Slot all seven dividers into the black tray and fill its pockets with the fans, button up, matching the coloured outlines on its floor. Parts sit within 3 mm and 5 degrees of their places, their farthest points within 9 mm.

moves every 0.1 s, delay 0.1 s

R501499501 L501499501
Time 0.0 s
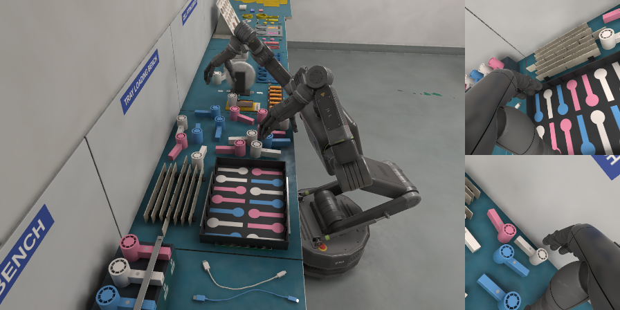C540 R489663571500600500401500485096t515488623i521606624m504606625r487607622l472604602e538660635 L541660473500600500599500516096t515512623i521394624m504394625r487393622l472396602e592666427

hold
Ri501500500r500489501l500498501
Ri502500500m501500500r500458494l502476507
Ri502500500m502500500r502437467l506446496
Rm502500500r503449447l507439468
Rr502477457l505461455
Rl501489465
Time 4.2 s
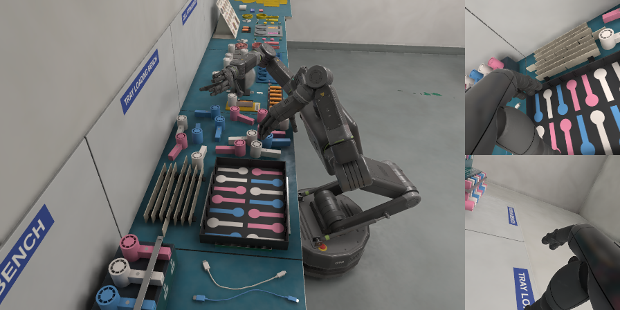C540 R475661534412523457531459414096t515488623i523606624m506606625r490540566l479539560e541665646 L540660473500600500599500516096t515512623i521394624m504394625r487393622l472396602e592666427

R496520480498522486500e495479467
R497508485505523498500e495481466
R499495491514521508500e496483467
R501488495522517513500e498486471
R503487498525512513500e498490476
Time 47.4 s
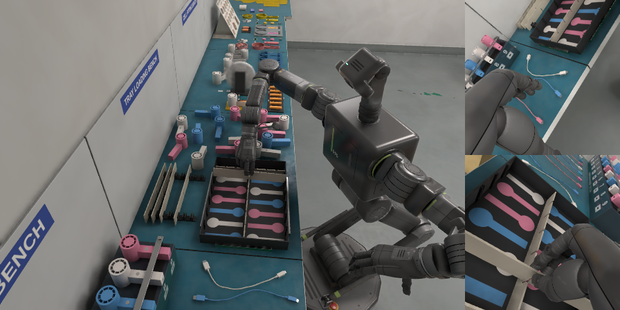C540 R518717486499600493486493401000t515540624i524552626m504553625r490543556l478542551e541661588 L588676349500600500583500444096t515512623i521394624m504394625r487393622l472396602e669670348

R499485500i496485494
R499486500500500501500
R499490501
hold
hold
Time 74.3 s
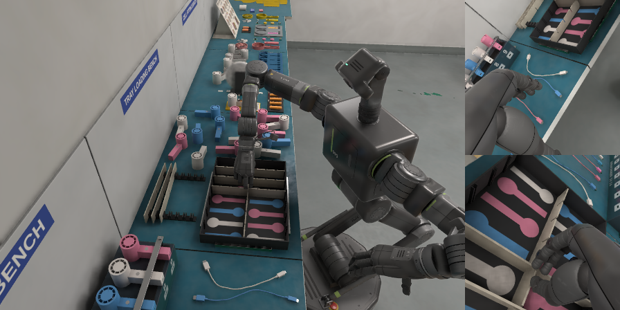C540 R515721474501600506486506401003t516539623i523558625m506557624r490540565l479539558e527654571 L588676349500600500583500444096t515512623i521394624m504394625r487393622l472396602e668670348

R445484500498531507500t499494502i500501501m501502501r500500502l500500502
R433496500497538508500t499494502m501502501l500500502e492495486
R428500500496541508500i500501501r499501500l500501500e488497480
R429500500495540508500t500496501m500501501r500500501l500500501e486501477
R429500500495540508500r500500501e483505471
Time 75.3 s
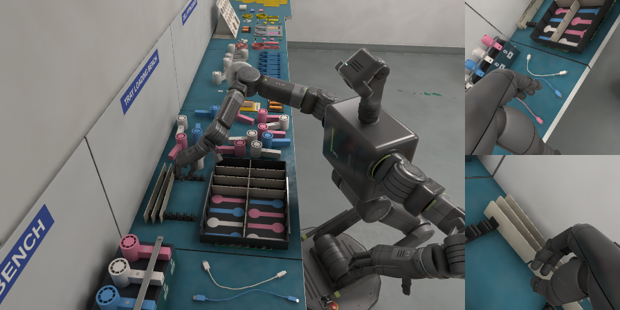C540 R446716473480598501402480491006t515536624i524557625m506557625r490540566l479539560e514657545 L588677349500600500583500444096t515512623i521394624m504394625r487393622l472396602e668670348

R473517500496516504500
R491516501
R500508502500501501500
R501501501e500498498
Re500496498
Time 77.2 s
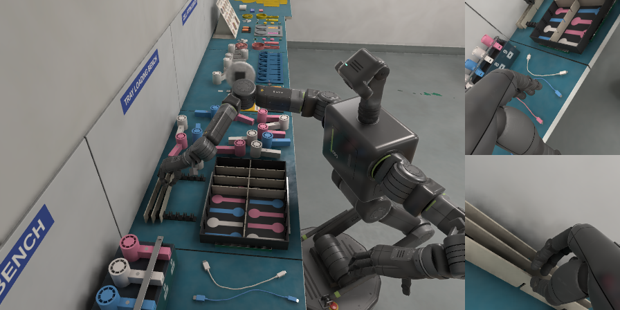C540 R439724473475597502403475506006t515536624i524557625m506557625r490540566l479539560e513663539 L588677349500600500583500444096t515512623i521394624m504394625r487393622l472396602e668670348

R501508501
hold
hold
hold
Rt500504500i500495500m500495500
hold
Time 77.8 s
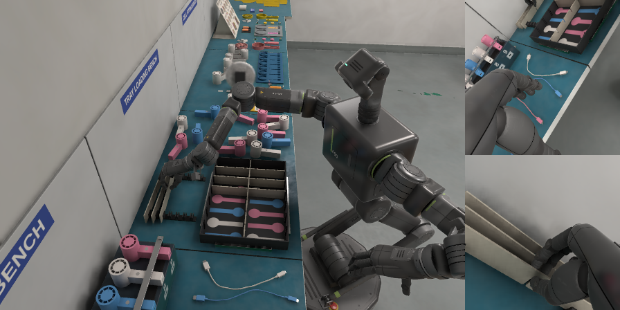C540 R439727473473596501404473505006t515536624i524557625m506557625r490540566l479539560e512664539 L588677349500600500583500444096t515512623i521394624m504394625r487393622l472396602e668670348

Rt500504500i499495500m500495500
Rt500501500i499498499m500499499
Rt500505498i499496498m500497498r500500499l500500499
Rt501510496i498494497m499494496r500500497l500500497
Rt501513495i498492497m499492496l501500497
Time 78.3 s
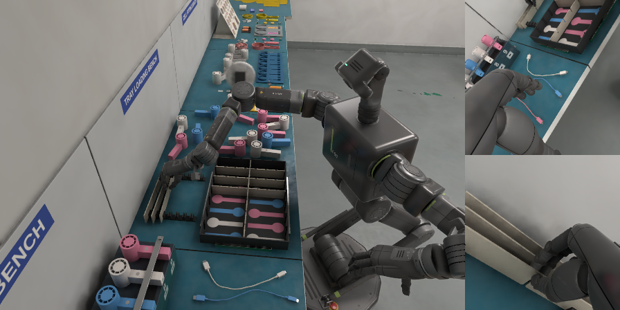C540 R439727473473596501404473505000t515540624i524554625m506554625r490540564l478539558e512664539 L588677349500600500583500444096t515512623i521394624m504394625r487393622l472396602e668670348

Rr500500497
R501495501r500500497l501501498
R500488501l501500498
R500476501r500500497l500500498
R501463502r500500497l500500498e502480504
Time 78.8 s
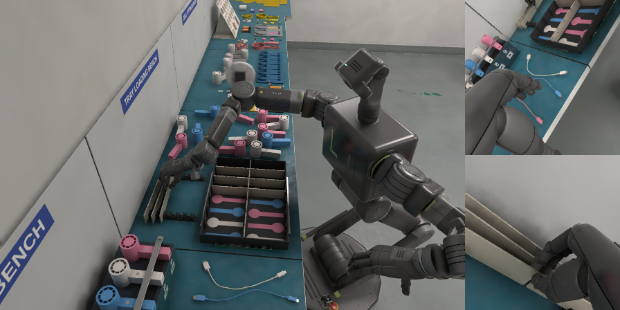C540 R439723473473596502404473505000t515540624i524553625m506553625r491540561l479540555e513663539 L588677349500600500583500444096t515512623i521394624m504394625r487393622l472396602e668670348

R508456500500496499500e504475509
R521455497502489498500r500501498l500501498e507474517
R539465493504479497500e510478526
R557482489505468495500e513484534
R568494487506461494500r499501498l500501499
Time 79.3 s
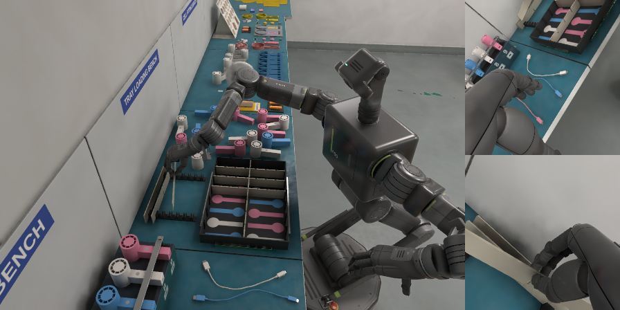C540 R453705470477597499405477478000t515540624i524553625m506553625r491541558l479541552e517651550 L588677349500600500583500444096t515512623i521394624m504394625r487393622l472396602e668670348

R572499486506458494500
R572500485505458495500e512496525
R572500485503458495500i499494498m499494498r500502499l500501499e511495520
R571500485502458495500e509494515
R571500485502458495500e505499509
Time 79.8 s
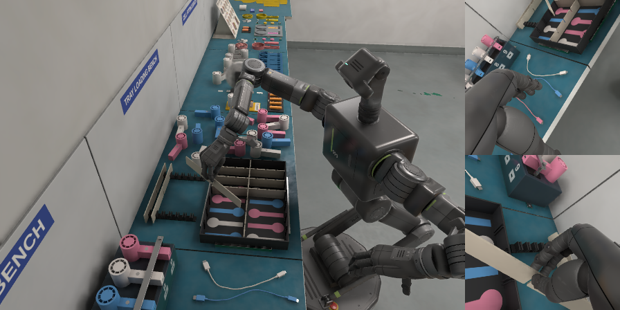C540 R490705462487599495443488419000t515540624i524553625m506553625r490543556l478542551e523649562 L588677349500600500583500444096t515512623i521394624m504394625r487393622l472396602e668670348

R568503486501460496500e501503502
R559509488500465496500e498506499
R542514491500474497500
R521517496500487498500
R506516499
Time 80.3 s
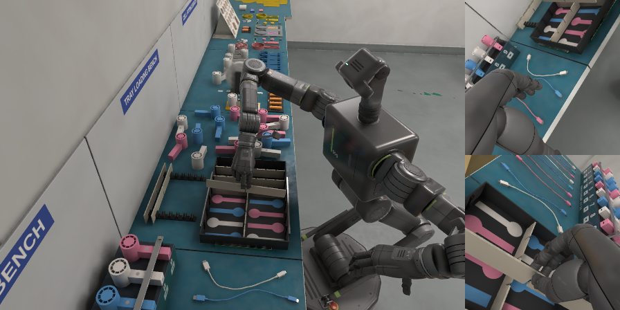C540 R515710457495600492490491401000t515540624i524553625m506553626r490543556l478542551e522651562 L588677349500600500583500444096t515512623i521394624m504394625r487393622l472396602e668670348

R501509501
hold
hold
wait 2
R499499501
R499500501
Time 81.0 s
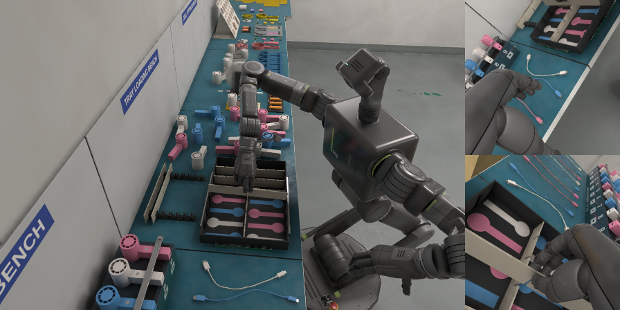C540 R515712457496600492490491401000t515540624i524553625m506553626r490543556l478542551e522652562 L588677349500600500583500444096t515512623i521394624m504394625r487393622l472396602e668670348

hold
hold
R499499500
hold
R500499501
R500499502498500500500
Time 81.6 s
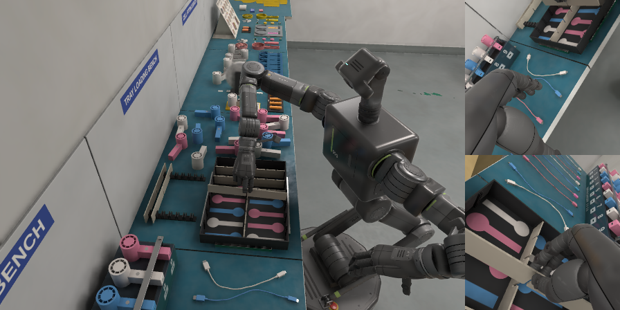C540 R515712456496600492490491401000t515540624i524553625m506553626r490543556l478542551e521653561 L588677349500600500583500444096t515512623i521394624m504394625r487393622l472396602e668670348

R500500502496500500500
R500501503494500500500
R500501503492500500500
R500502503493500500500
R500504502
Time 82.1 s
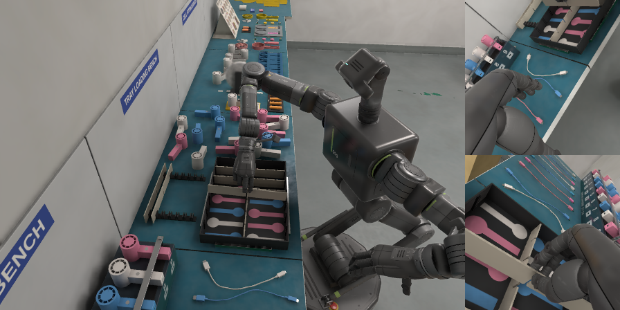C540 R515713457496598483490482402000t515540624i524553625m506553626r490543556l478542551e523656566 L588677349500600500583500444096t515512623i521394624m504394625r487393622l472396602e668670348

R501506501
R501507500500500501500
R501506500
R502504501
R502503501500500498500
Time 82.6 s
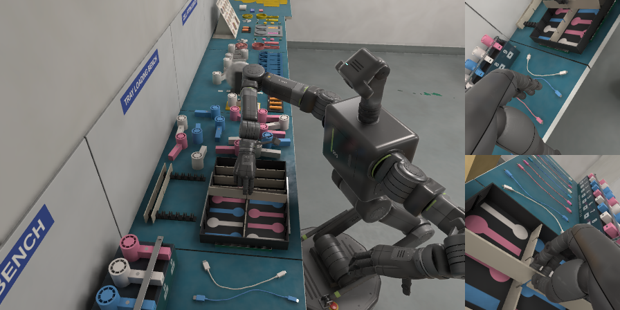C540 R516716457495598481490481402000t515540624i524553625m506553626r490543556l478542551e523658566 L588677349500600500583500444096t515512623i521394624m504394625r487393622l472396602e668670348

R501503501499500497500
R499504501499500496500
R498504502499500496500
R499503501500500497500
R499501501
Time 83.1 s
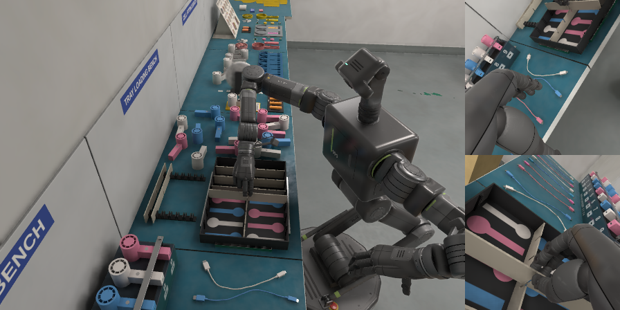C540 R516718457500598480489480403000t515540624i524553625m506553626r490543556l478542551e523659566 L588677349500600500583500444096t515512623i521394624m504394625r487393622l472396602e668670348

hold
hold
R499502502499500499500
R498504502497500499500
R498507502
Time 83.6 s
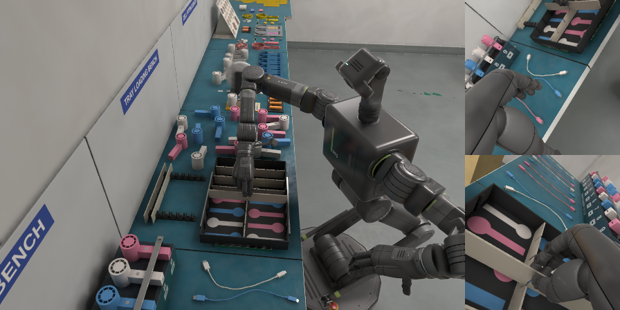C540 R515718457501598480489480403000t515540624i524553625m506553626r490543556l478542551e523660567 L588677349500600500583500444096t515512623i521394624m504394625r487393622l472396602e669670348

R499510502e499502498
R500512501i498493497m500493496
R500511501
hold
hold
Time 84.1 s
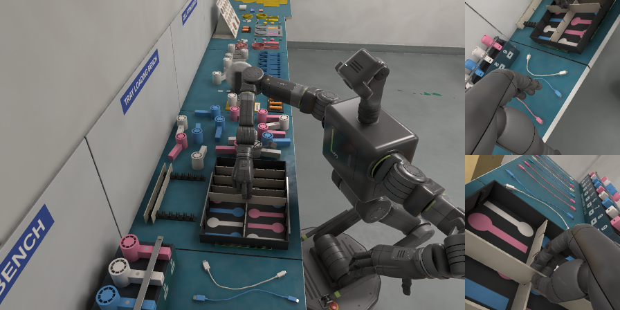C540 R515723457501597478489478403000t515540624i524552625m506553625r490543556l478542551e523662566 L588676349500600500583500444096t515512623i521394624m504394625r487393622l472396602e668671347

hold
Rt501509497i498495498m500496498
R499499500t500503499i499498499m500498499
R499497500t500499500i500501500m500501500
R500495501t500499500m500501500
R500489501t500499500i500502500m500502500
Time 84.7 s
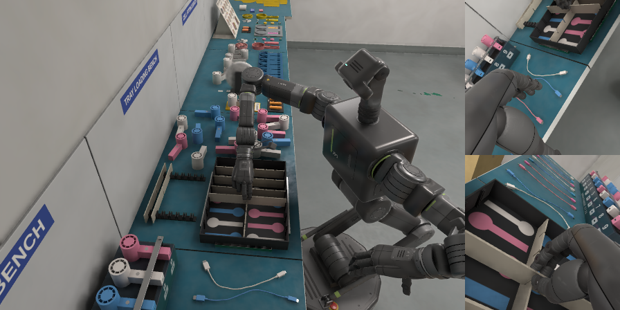C540 R515722457502598478489478403001t515538624i524554625m506554625r490543556l478542551e523661566 L588677349500600500583500444096t515512623i521394624m504394625r487393622l472396602e668671347

R500485501501500500500t500498500i500503500m500502500
R500488503509499500500t500496500i500504500m500504500
R501494505518499501500t500497500i500505500m500505500r500498504l501498502
R501498505520499501500l500499502
R501499504517500500500r500498507l500499504
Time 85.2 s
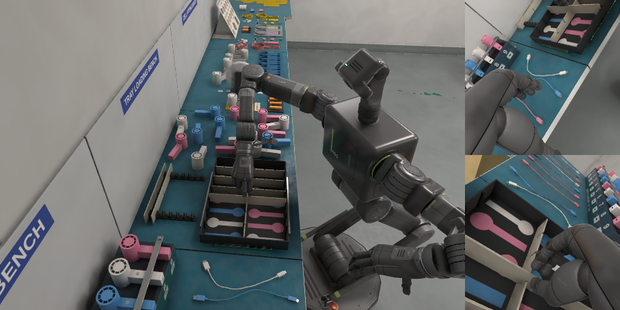C540 R515718459501600494490494401010t514534624i524559625m506559625r490542558l478541552e521654561 L588676349500600500583500444096t515512623i521394624m504394625r487393622l472396602e668671347

R500502503510500500500t501499500i500501500m500501500l500499503
R500504502r500500503l501498505
R500509502r500500502
R500511501r500500502l501499503e499501498
R500514501r500500502l500500502
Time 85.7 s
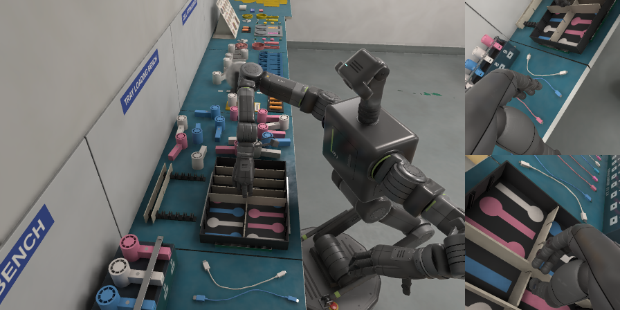C540 R516720460501600506490506401012t515533624i524559625m506560625r490541564l479539558e519653557 L588676349500600500583500444096t515512623i521394624m504394625r487393622l472396602e668670348

R500515501i500501501r500500502
R500515501i500502501
R500512501m500502501
R500510502
Ri501505502
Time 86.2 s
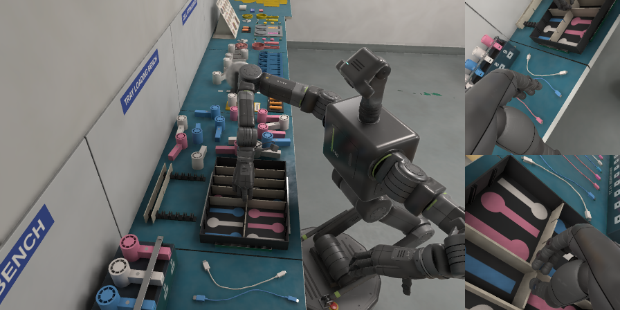C540 R516724459500600504490504401010t515533624i523557624m506559624r490541566l478539559e519654556 L589676349500600500583500444096t515512623i521394624m504394625r487393622l472396602e669670348

Ri501506502
Ri501507503
Ri501508503m501504502
R499505504i501505501m500502501
R499497504t500505499i500501500m500499500r500500499
R492487504501504499500t501510497i500498499m500496498r500500497l501500498
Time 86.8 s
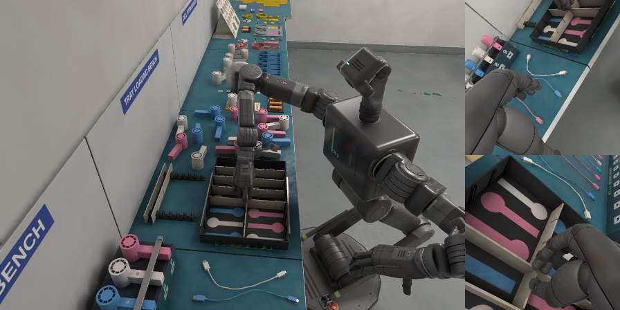C540 R515723460501600505490506401009t515535624i523559625m506559625r490541566l479539559e519654557 L588677349500600500583500444096t515512623i521394624m504394625r487393622l472396602e669670348

R479475504500510500500t501513496i499494499m500494498
R462474506500519501500t501510497i499495499m500495498r500500497l501500497
R446485509500527501500t499493503i501502502m500502502r500500502l500500502e502490500
R434495510499533501500t499493503i501503501m500503502l500500502e499494495
R430500511499535501500t500498501i501500500m500500501r500500501l500500501e497495491
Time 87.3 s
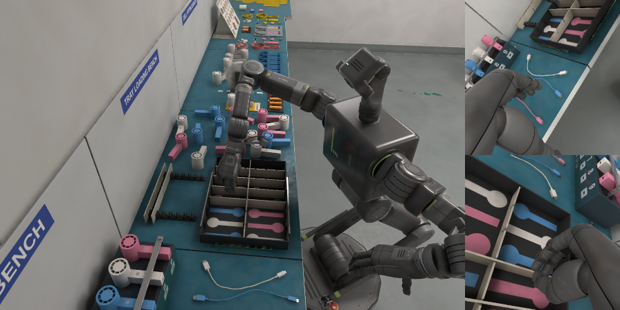C540 R495716463502600505456505411004t515539623i523557625m506557625r490540565l479539559e520650558 L588677349500600500583500444096t515512623i521394624m504394625r487393622l472396602e668670348

R430499511499535501500t500497501i500501500m500501501r500500501l500500501
R430500511499535501500
R431500511499535501500
R431500511500536500500e490499468
R431500511500535500500
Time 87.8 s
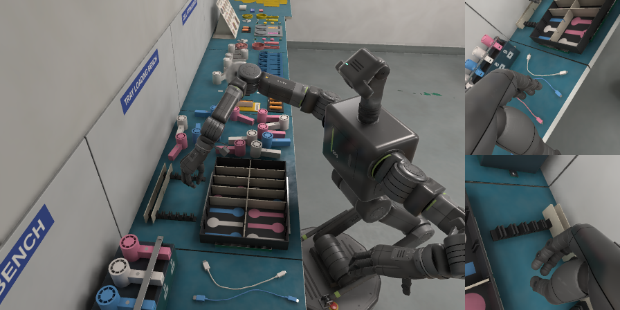C540 R460716468504600501412504453007t515536624i523558625m506558626r490540566l479539560e516650547 L588677349500600500583500444096t515512623i521394624m504394625r487393622l472396602e668670348

R430500511500535501500
R436501510500532501500
R447504509501527500500
R456507507501523500500
R472512505500515500500
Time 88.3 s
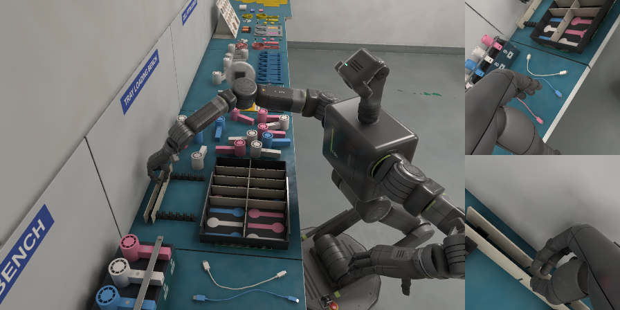C540 R430717472506600500400506503007t515536624i523558625m506558626r490540566l479539560e512657523 L588677349500600500583500444096t515512623i521394624m504394625r487393622l472396602e668670348

R486516502500508501500
R497513502
R500506501
hold
R501500500
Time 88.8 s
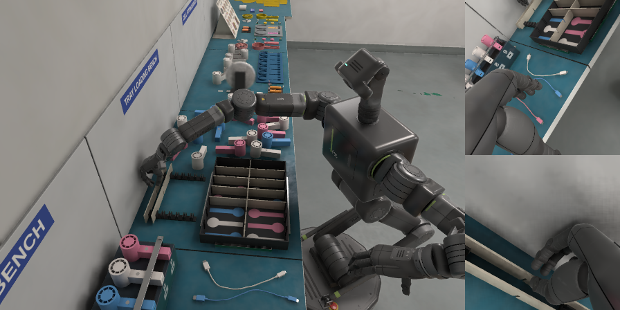C540 R426722473505600499401505510007t515536624i523558625m506558626r490540566l479539560e512662518 L588676349500600500583500444096t515512623i521394624m504394625r487393622l472396602e668670348

hold
R501501500
R501505501
R501509501
R501512501e500504496
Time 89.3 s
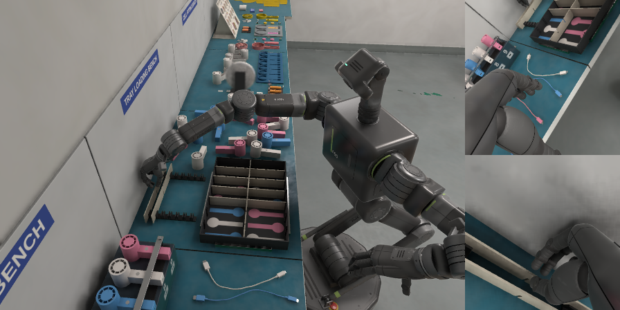C540 R426724472505600499401505510007t515536624i523558625m506558626r490540566l479539560e512663517 L588677349500600500583500444096t515512623i521394624m504394625r487393622l472396602e668670348

R500509501
R500504501
hold
R501499501
hold
Rt500502500i500499500m500498500
Rt500505500i500495500m500494500
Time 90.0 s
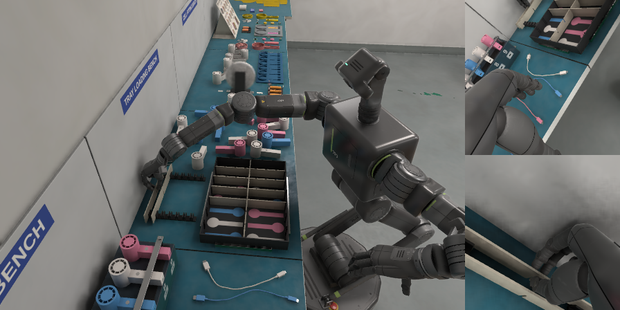C540 R426727472505600499401505510007t515536624i523558625m506558626r490540566l479539560e512664517 L588677349500600500583500444096t515512623i521394624m504394625r487393622l472396602e669670348

Rt500505500
Rt500505500i500495500m500495500
Rt500503499i500499500m500498499
Rt501509496i499497498m500496497r500500499l500500499
Rt501514494i499495497m499493495r500500497l501500497
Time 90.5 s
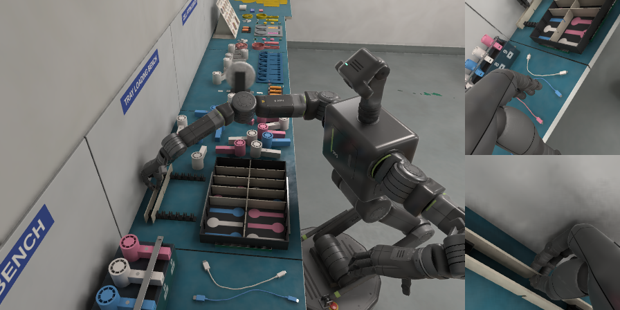C540 R426727472505600499401505510000t515539625i524554626m507554626r490540566l479539560e512664517 L588677349500600500583500444096t515512623i521394624m504394625r487393622l472396602e669670348

Rt501515494i499494497
Rr500500497l501500497
R501493501r500500497l500500497
R501485501
R501473501r500500497l500500498
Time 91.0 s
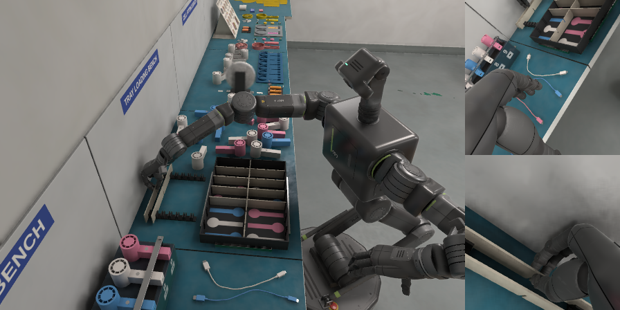C540 R426725472505600499401505510000t515540624i524553625m506553625r490540561l479539555e512662517 L588677349500600500583500444096t515512623i521394624m504394625r487393622l472396602e669670348

R502463501r500500497l500501498
R512457498499494500500
R525457493499487500500i498494498r499501498l500501498e504468530
R541470488498479501500e505471542
R554486483498473502500e508479547
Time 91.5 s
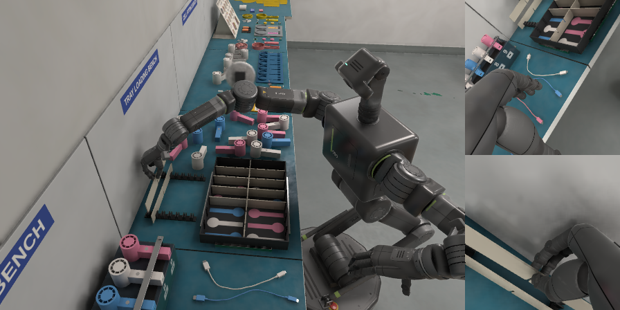C540 R435706469504600499400504493000t515540624i524554625m506553625r490541558l479540552e513649529 L588677349500600500583500444096t515512623i521394624m504394625r487393622l472396602e668670348

R562498481497469502500r500501499l500501499e508489545
R567499478497466502500
R569500478497465502500
R571500477497464503500t502513495r500501499e507501527
R571500477498464503500e506502521
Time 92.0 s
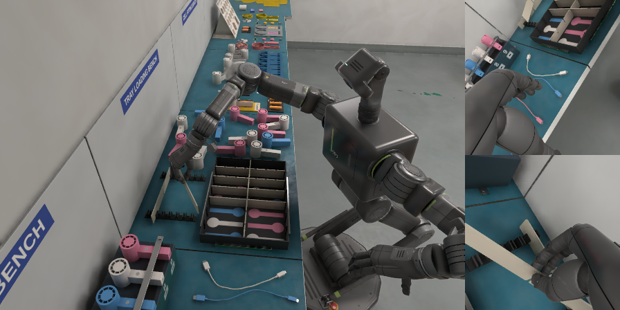C540 R468706458500600496420497440000t515540624i523554625m506553625r490542557l478541551e517647548 L588677349500600500583500444096t515512623i521394624m504394625r487393622l472396602e668670348

R571500477498463503500e504501513
R570499477498464503500
R570500477499464504500
R567503478499465504500
R559508481499469503500e495507489
